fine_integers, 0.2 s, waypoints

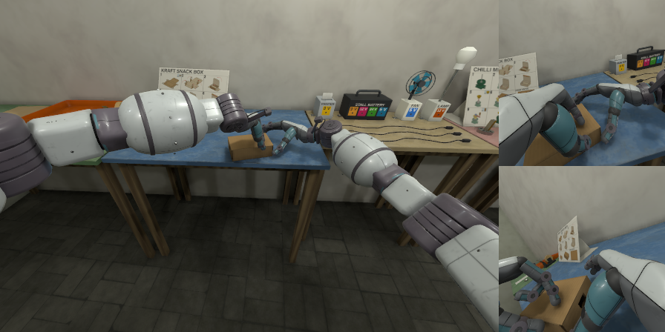R 1001 -112 836, -16 88 -44, 96 25 14, 119, tips 21 -23 147, 30 141 147, 6 139 149. L 936 -80 868, 16 -40 -90, -98 1 -18, 13, tips 21 -32 153, 24 -77 153, 8 -54 93. Base. Head -2 36. Camera 267 -4 1237, 81 -3 -59, -4 -100 0
100095,-11181,83601,-12511,-17655,-9458,11900,2136,-2300,14667,3006,14093,14692,563,13928,14905,93626,-8036,86793,20098,-21151,6092,1257,2148,-3242,15298,2369,-7691,15345,844,-5387,9291,0,0,0,-416,6276

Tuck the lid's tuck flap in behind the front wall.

100593,-13604,84501,-12509,-17651,-9453,11900,2149,-2349,14645,3007,13893,14868,568,13953,14887,93037,-7510,89191,20091,-21129,6016,2485,2148,-2342,15298,2169,-8991,15445,830,-5420,9252,8,-2,-2,-420,6277
